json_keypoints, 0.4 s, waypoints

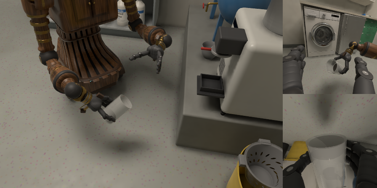R 518 -122 287, 33 61 -72, -91 40 -7, 80, tips 0 -54 145, 23 43 147, 0 44 147, -23 44 147. L 500 95 499, 43 -90 0, -90 -43 0, 126, tips 0 76 145, 23 -74 147, 0 -74 147, -23 -74 146. Camera 1199 -434 1166, -57 42 -71, 57 82 2
{"right": {"points": [478.3, -195.3, 374.1, 563.4, -142.5, 291.0, 471.9, -101.8, 283.8], "thumb": [0.0, -54.5, 144.9], "index": [23.0, 43.5, 146.6], "middle": [0.0, 43.6, 146.6], "ring": [-23.0, 43.9, 146.7]}, "left": {"points": [447.7, 203.2, 499.1, 433.8, 63.4, 499.1, 565.5, 126.6, 499.4], "thumb": [0.0, 75.9, 145.0], "index": [23.0, -73.6, 146.5], "middle": [0.0, -73.6, 146.5], "ring": [-23.0, -74.1, 146.4]}}

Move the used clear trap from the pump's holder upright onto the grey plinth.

{"right": {"points": [472.5, -163.4, 431.1, 567.9, -89.8, 389.8, 494.4, -46.7, 385.0], "thumb": [0.0, -15.5, 139.3], "index": [23.0, 21.8, 143.7], "middle": [0.0, 20.9, 143.6], "ring": [-23.0, 21.0, 143.7]}, "left": {"points": [453.2, 208.1, 538.1, 435.8, 68.7, 538.1, 569.0, 128.5, 537.9], "thumb": [0.0, 76.7, 144.9], "index": [23.0, -73.8, 146.4], "middle": [0.0, -73.8, 146.1], "ring": [-23.0, -74.3, 146.4]}}
